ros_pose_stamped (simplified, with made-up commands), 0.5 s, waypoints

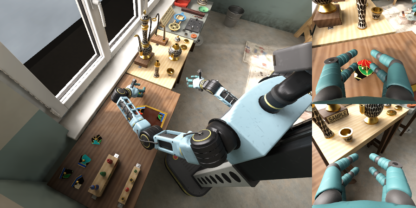R 451 -168 69, 77 -15 -62, -20 -98 -2, 23, tips 19 -20 131, 19 20 131, -19 20 131, -19 -20 131. L 600 154 49, 22 -78 -59, -96 -28 0, 28, tips 19 22 131, 19 -22 131, -19 -23 131, -19 22 131. Base. Camera 99 456 869, 37 -34 -87, -60 -80 6
right_pose: {position: {x: 0.4508, y: -0.1681, z: 0.0687}, orientation: {x: 0.894, y: -0.094, z: 0.436, w: 0.037}}
right_gripper: {position: 0.0233}
right_thumb: {thumb_x: 0.0186, thumb_y: -0.0197, thumb_z: 0.1311}
right_index: {index_x: 0.0186, index_y: 0.0199, index_z: 0.1313}
right_middle: {middle_x: -0.0186, middle_y: 0.0199, middle_z: 0.1313}
right_ring: {ring_x: -0.0186, ring_y: -0.0196, ring_z: 0.1306}
left_pose: {position: {x: 0.6003, y: 0.1539, z: 0.0488}, orientation: {x: 0.712, y: -0.536, z: 0.362, w: 0.274}}
left_gripper: {position: 0.0284}
left_thumb: {thumb_x: 0.0186, thumb_y: 0.0223, thumb_z: 0.1306}
left_index: {index_x: 0.0186, index_y: -0.0223, index_z: 0.1311}
left_middle: {middle_x: -0.0186, middle_y: -0.0227, middle_z: 0.1313}
left_ring: {ring_x: -0.0186, ring_y: 0.0223, ring_z: 0.1311}
base: {forward: 0.0000, left: 0.0000, turn_left: 0.000}

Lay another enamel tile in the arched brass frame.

right_pose: {position: {x: 0.4508, y: -0.1681, z: 0.0688}, orientation: {x: 0.894, y: -0.094, z: 0.436, w: 0.037}}
right_gripper: {position: 0.0234}
right_thumb: {thumb_x: 0.0186, thumb_y: -0.0202, thumb_z: 0.1311}
right_index: {index_x: 0.0186, index_y: 0.0192, index_z: 0.1313}
right_middle: {middle_x: -0.0186, middle_y: 0.0201, middle_z: 0.1312}
right_ring: {ring_x: -0.0186, ring_y: -0.0197, ring_z: 0.1305}
left_pose: {position: {x: 0.6005, y: 0.1551, z: 0.0323}, orientation: {x: 0.712, y: -0.536, z: 0.362, w: 0.274}}
left_gripper: {position: 0.0182}
left_thumb: {thumb_x: 0.0186, thumb_y: 0.0178, thumb_z: 0.1314}
left_index: {index_x: 0.0186, index_y: -0.0172, index_z: 0.1311}
left_middle: {middle_x: -0.0186, middle_y: -0.0176, middle_z: 0.1313}
left_ring: {ring_x: -0.0186, ring_y: 0.0172, ring_z: 0.1311}
